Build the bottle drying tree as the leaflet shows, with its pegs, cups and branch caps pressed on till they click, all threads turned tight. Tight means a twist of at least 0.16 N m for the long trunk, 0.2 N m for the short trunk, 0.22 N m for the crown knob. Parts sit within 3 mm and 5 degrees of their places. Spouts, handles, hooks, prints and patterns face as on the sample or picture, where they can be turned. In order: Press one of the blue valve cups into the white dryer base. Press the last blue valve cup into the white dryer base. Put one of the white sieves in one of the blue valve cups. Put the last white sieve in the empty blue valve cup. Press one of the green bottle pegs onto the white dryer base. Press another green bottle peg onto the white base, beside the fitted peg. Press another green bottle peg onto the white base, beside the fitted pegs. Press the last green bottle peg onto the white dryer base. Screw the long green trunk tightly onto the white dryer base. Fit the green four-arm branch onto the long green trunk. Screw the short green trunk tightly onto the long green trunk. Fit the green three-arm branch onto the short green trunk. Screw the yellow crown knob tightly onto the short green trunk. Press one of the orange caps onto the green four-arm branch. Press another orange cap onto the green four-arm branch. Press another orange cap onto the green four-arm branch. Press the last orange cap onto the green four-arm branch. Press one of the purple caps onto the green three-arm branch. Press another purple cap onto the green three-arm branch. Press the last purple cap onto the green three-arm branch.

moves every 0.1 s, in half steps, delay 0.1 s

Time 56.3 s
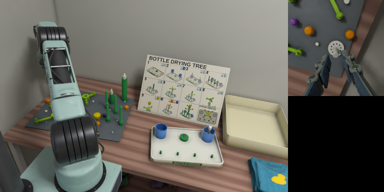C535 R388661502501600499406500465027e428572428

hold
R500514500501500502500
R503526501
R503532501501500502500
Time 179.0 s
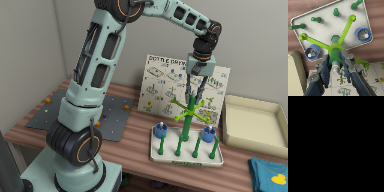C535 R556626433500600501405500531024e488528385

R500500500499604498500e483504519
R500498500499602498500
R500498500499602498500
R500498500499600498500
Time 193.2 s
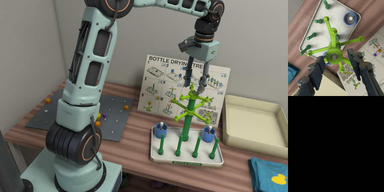C535 R552607434500600501433500574052e479525382

R406486525498486501500
R404512527498486501500
R410538525500486500500
R415554522501486502500
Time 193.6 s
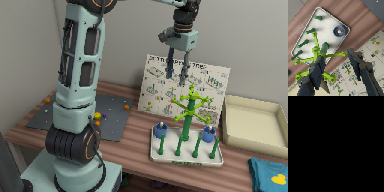C535 R532606439501600500426501567052e472522375

R417560521499488503500
R417562524499488503500
R415560525500486500500
R414560523500486500500
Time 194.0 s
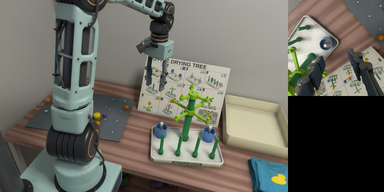C535 R513620444500600500419500559052e468521375

R415560522501488502500
R418562523501488502500
R417560524501486502500
R417558524500486500500
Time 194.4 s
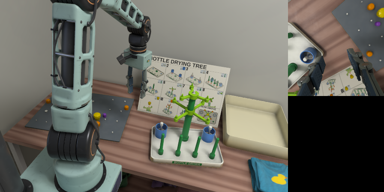C535 R494633449500600500414500551052e465522379

R415560522500488500500
R417560521501488502500
R417560521501488502500
R417560524503486501500
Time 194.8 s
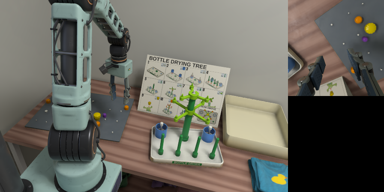C535 R476647454500600499409500542052e461525387

R417560524503486501500
R424558521500488500500
R432552519500490500500
R446544515501492502500
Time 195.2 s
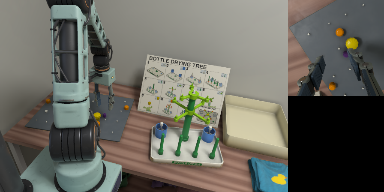C535 R458660459501600499406501533052e455530397

R462536511501494502500
R480524505
R492510502
R498502501
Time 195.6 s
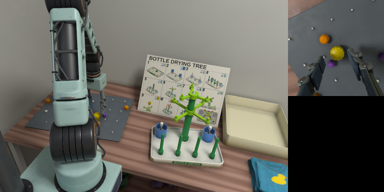C535 R451667461500600500405500530052e453533402

hold
hold
R500516500500498500494
R500532500
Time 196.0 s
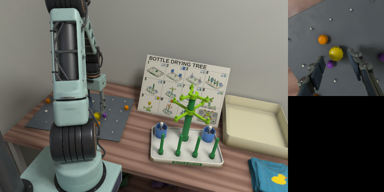C535 R451668462500600500404500529052e453534403

R500538500
R500532500
R500518500
hold
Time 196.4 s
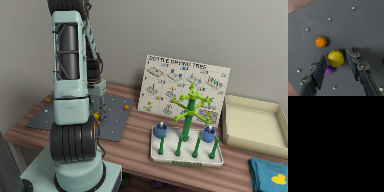C535 R451675462500600500404500529046e452537407

R502500499
hold
R501500502501500502460
R500500500501500502460
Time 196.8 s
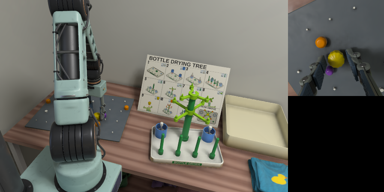C535 R451675462500600500404500529044e453537407

R500500500500500500460
R498500501500500500466
R500500500
hold
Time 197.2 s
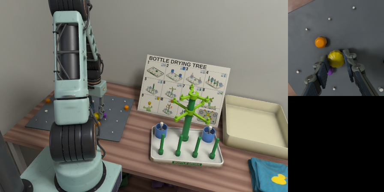C535 R451675462499600500404499529032e453537407

R500496500
R498484501
R502472499
R513470495499492498500
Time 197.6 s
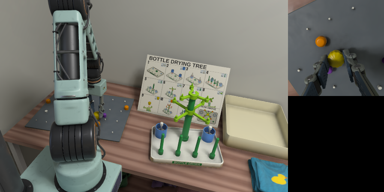C535 R451671462499600500404499529032e453535405

R527472491499482498500
R541468487500474500500
R551462484500468500500
R554458482498466501500
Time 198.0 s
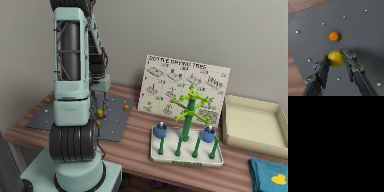C535 R459664459500600501401500511032e459531398

R557456483497464499500
R557456483500464500500
R557456483500464500500
R557456483498462501500
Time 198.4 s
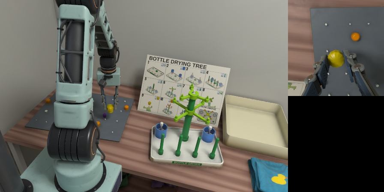C535 R472654455500600501401500483032e465526390

R557456483497462499500
R557456483499464498500
R557456483500464500500
R557456483500464500500
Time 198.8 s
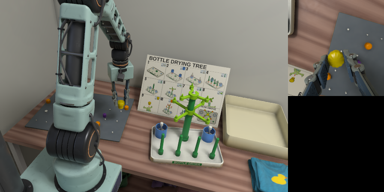C535 R485644451500600501410500456032e469523382

R557456483500464500500
R557458483499462498500
R558456484499462498500
R555456484498464501500
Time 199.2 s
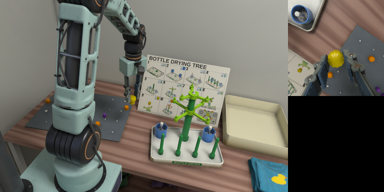C535 R498635447500600501426500432032e471522376

R557456483498464501500
R557458483500464500500
R558458484499462498500
R559456481499462498500
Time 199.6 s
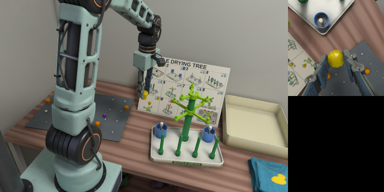C535 R510625443500600500448500415032e472521372

R559456482500464500500
R559456482500462500500
R557456483500462500500
R558456484500462500500
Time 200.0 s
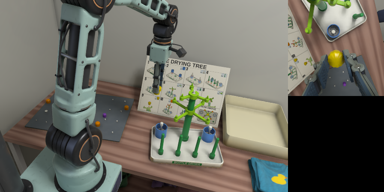C535 R523615439500600500474500403032e474521371

R560456483500464500500
R557458483499464498500
R557462483499464498500
R557468483500462500500
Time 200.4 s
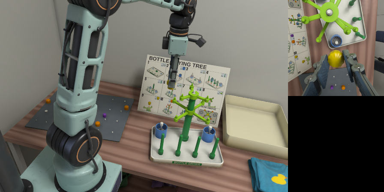C535 R536605435500600500502500400032e478522372

R557476483500464500500
R551486484500468500500
R543494486500472500500
R534502491499478498500
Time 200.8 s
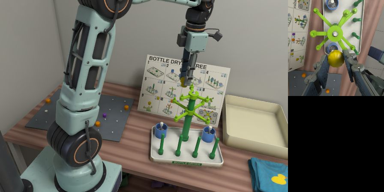C535 R547602432499600500527500404032e483523374

R525506492499484498500
hold
R503502498
R500500500500500500500
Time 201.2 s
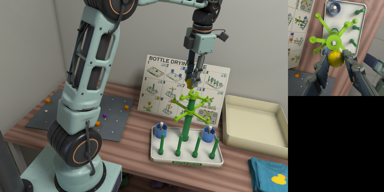C535 R551602431500600500534500406032e485524374

hold
R503502501e497500506
R520512507e510508517
R533520513502500499500e523514523
R528520509
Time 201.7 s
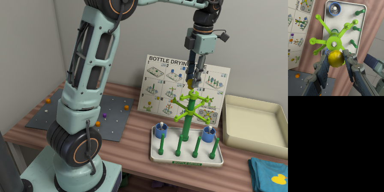C535 R553604432500600500534500406032e487525377

R508516502
R500514500
R498514501
hold
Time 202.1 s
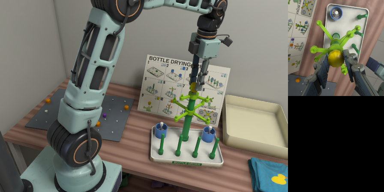C535 R556607432500600501534501406032e488526378

hold
R500508500500516500500
R500506500500536500500
R501506502500568500500
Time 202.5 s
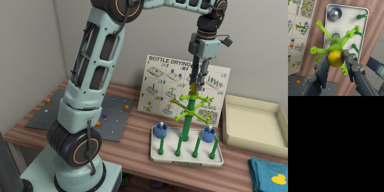C535 R556607432501600501526501403032e488526378

R501506502500596500500
R498506501500608500500
R498506501500610500500
R500506500500612500500
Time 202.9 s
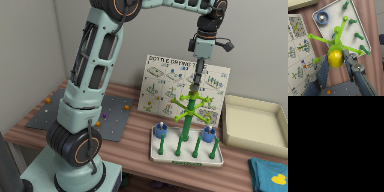C535 R556607432500600501456501410032e486526380

R501506502500610500500
R501504502500610500500
R500504500500612500500
R498504501502612499500
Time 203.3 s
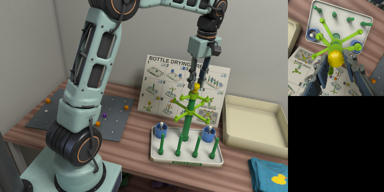C535 R556608432500600500404500472032e485526382

R499504503502612499500
R501504502500612500500
R501504502500610500500
R500504500501610497500
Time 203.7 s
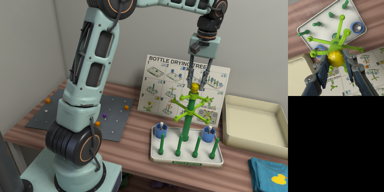C535 R556608432500600501415499552032e483527385

R500504500499612498500
R501504502500610500500
R501504502500610500500e486504520
R500502500500612500500
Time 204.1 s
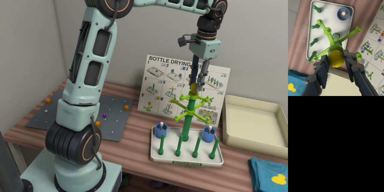C535 R556608432500600501481499598032e481527388

R500502500499614498500
R500502500499612498500
R500502500502610499500
R500502500502610499500
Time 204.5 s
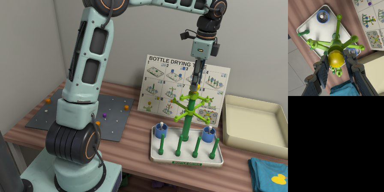C535 R556608432500600501561500579032e479528391

R501502502500610500500
R501502502502610499500
R500500500501608497500e483512526
R500500500501608497500
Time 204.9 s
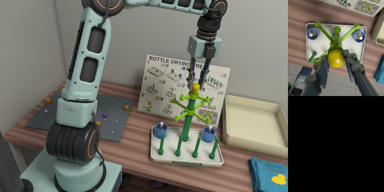C535 R556608432500600501600500507032e476531397

R500500500501602497500
R500500500501564497500
hold
hold
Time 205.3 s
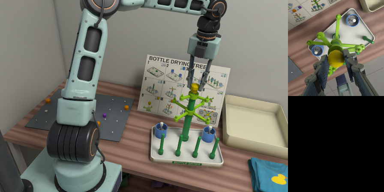C535 R556609432500600501587501450032e474533400

R500500500499500498500
hold
R500500500500500500510
hold
hold
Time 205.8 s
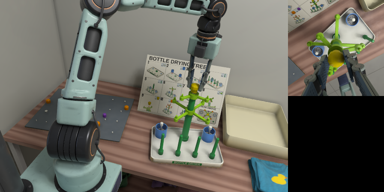C535 R556609432499600501587501450042e474533400

hold
R500500500499498498500
R500500500499484498500
R500500500500464500500
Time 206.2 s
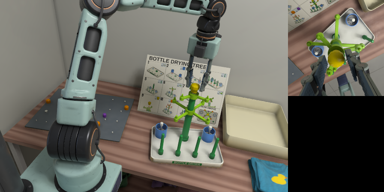C535 R556609433500600501589500455043e474532400

R502500499500434500500
R502500499498406501500
R500500500498396501500
R501502502500394500500
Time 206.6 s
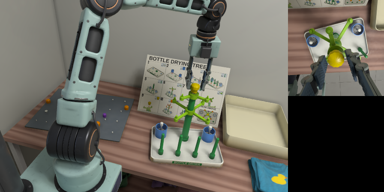C535 R556609432500600500599500517042e477530395

R500502500500394500500
R500500500500394500500
R500500500498396501500
R500500500498394501500
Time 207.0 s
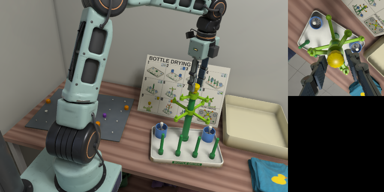C535 R556609433500600500556499583042e479528390

R500500500501394502500
R500500500501394502500e507496489
R500502500500394500500
R498502501500392500500
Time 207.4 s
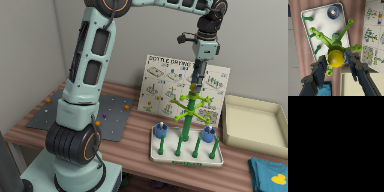C535 R556609433500600501478499598042e481527387

R499500498500396500500
R500500500500394500500
R501500502498392501500
R501500502500394500500
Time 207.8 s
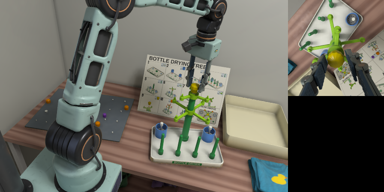C535 R556609433500600501414499551042e484527384

R500500500500394500500
R499500498500394500500
R500500500500394500500
R500500500500392500500
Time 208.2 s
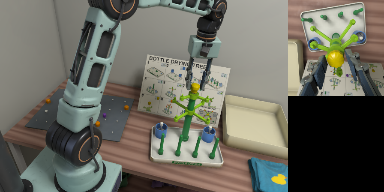C535 R556609433500600501404500473042e485526382

R500500500500394500500
R500500500500396500500
R500500500500394500500
R500500500500400500500
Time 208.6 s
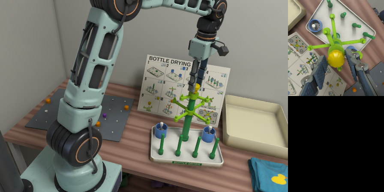C535 R556609433500600501453501412042e487526379

R500502500500440500500
R500502500500480500500
R500500500
hold
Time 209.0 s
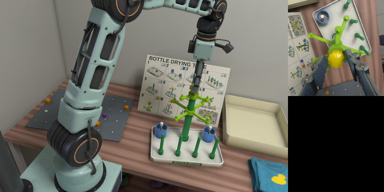C535 R556609433500600501479501402043e488526379

R500500500500500500484
hold
hold
hold
hold
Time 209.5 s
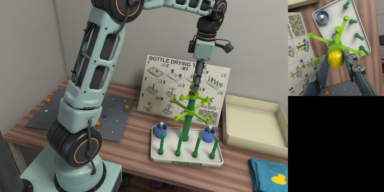C535 R556609432500600501479501402033e488526379

hold
R500500500500508500500
R500500500500546500500e492502510
R500500500500588500500
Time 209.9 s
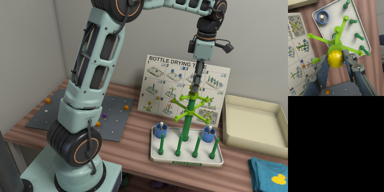C535 R556609432500600501472501404032e487526380

R501500502500606500500
R500500500500610500500
R500500500500610500500
R500500500500610500500
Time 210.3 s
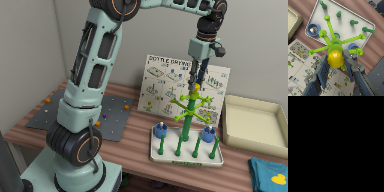C535 R556609432500600501412500453032e485526382

R500500500500610500500
R500500500500610500500
R500500500500610500500
R500498500500608500500
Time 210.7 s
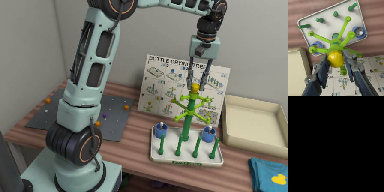C535 R556609432500600501406500534032e484527384

R500498500500610500500
R500498500500610500500
R500498500500610500500
R500498500499610498500
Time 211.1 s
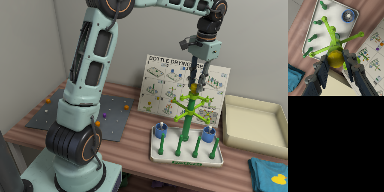C535 R556609432500600501462499593032e482527387

R500498500499610498500
R500498500502610499500e484504521
R500498500502610499500
R498496501499610498500
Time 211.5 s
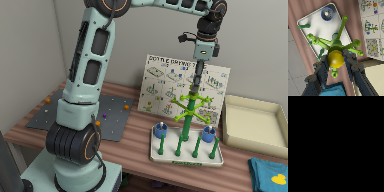C535 R556609432500600501544499590032e479529391

R500496500500608500500
R500496500502610499500
R498496501501608497500
R500496500501608497500
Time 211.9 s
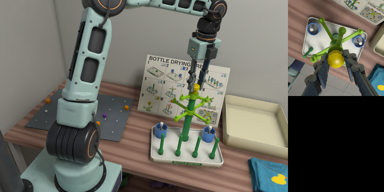C535 R556610432500600501596500529032e477530395

R501496502502612499500
R501494502501602497500
R500494500501562497500
R500494500
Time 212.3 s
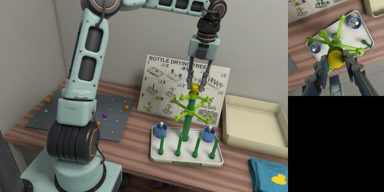C535 R556610432499600501589501454032e474533400

hold
R501494502500500500500
hold
hold
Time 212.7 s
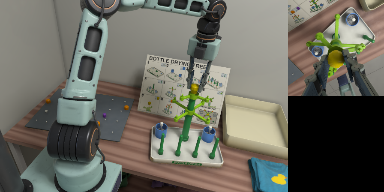C535 R556610432499600501587501450032e475533400

R500494500501500497510
hold
hold
hold
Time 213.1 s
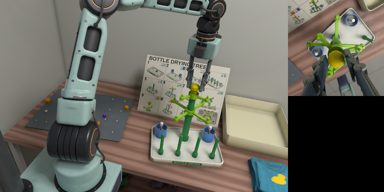C535 R556609433501600501587500450042e474532400

R500502500498498501500
R498502501498484501500
R500502500500464500500
R499500498500434500500
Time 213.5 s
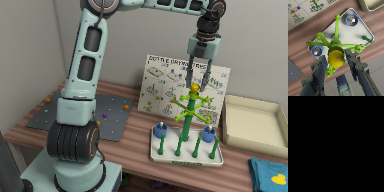C535 R556609433500600500591500458042e475532399

R499500498498408501500
R500500500498396501500
R500500500501394502500
R500500500501394502500
